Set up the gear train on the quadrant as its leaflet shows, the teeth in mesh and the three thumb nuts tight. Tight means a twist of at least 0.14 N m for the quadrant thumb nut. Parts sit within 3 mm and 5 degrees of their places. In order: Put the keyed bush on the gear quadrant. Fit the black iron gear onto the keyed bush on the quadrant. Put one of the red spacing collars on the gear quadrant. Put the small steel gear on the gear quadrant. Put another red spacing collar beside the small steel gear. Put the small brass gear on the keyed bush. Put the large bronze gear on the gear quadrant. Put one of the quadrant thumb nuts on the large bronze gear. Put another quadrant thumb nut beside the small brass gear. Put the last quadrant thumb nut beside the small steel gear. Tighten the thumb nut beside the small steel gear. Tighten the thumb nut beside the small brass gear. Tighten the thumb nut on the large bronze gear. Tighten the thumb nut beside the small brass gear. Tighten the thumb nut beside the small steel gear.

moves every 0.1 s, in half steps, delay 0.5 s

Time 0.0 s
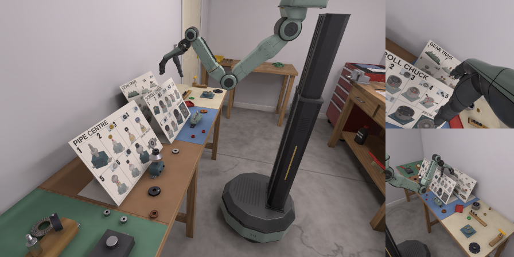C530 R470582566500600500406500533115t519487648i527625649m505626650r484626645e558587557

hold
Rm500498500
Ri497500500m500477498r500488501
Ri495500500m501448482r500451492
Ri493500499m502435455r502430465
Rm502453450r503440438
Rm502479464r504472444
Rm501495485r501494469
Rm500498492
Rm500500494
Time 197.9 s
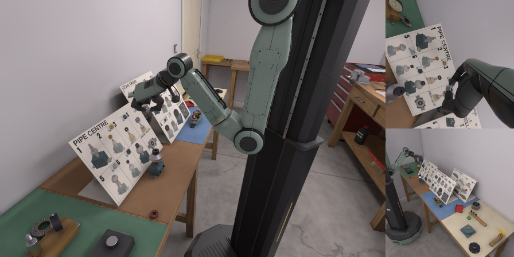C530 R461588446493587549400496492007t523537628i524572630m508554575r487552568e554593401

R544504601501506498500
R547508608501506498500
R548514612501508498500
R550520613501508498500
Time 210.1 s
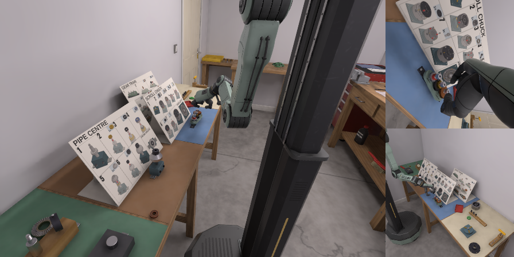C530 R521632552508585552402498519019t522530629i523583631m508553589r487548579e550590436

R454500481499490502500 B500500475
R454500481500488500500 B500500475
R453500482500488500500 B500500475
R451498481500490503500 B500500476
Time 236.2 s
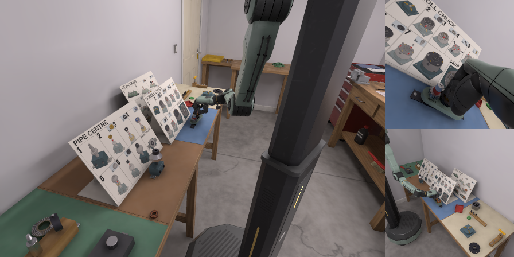C530 R509646559461591517417458537000t527553597i525549645m508552590r487549580e558587460

R524498509i501492498
R523498498i501491497
R522500492i502489496
R518500484i502488496
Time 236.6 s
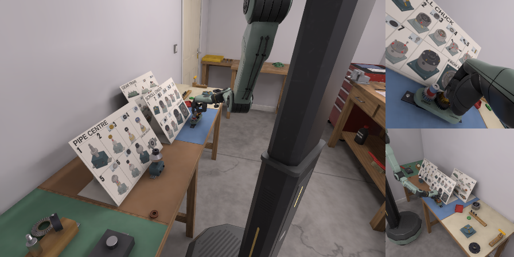C530 R509646565461591517417458537000t527553597i523561649m508552590r487549580e558585465

R515500476i502488496
R506500471i502491496
R496500473i501495497
R488500480i500499499
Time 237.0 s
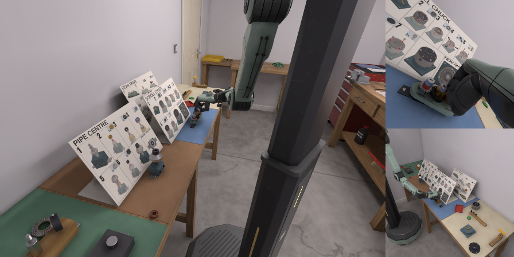C530 R514646566461591518418457537000t527553597i523560649m508552590r487549580e559584466

R486502486i498508503
R485502493i498509504
R483500496
R477498502i499507503
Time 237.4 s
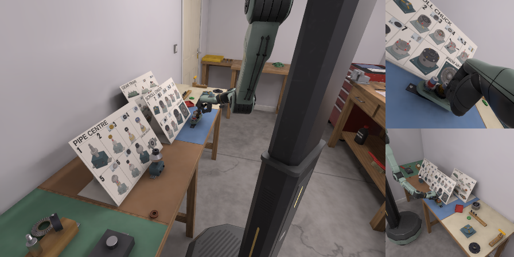C530 R516645562461591518417457537000t527552597i525550646m508552590r487549580e560586463

R477498509i498509503
R484498520i498509504
R490498528i498510504
R500498531i498509503
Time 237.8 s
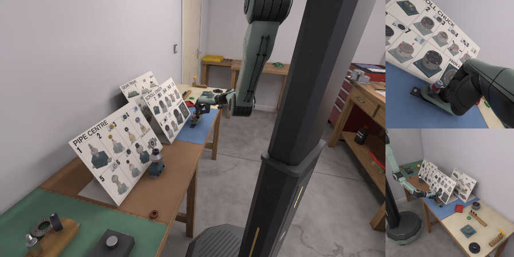C530 R513646559462591517417458537000t527553597i524550646m508552590r487549580e559587459

R509498530
R515500523
R521500515
R525500505i500499500
